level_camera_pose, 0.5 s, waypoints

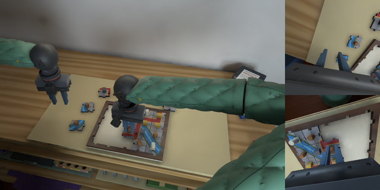R -39 686 511, 0 100 0, -98 0 21, 15. L -314 637 606, 0 100 0, 100 0 0, 34. Camera 733, 1 70 71, 100 -2 0
R490671378500600500402500521015 L422659402500600500600500500034

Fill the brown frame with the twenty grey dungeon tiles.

R491672378500600500402500522000
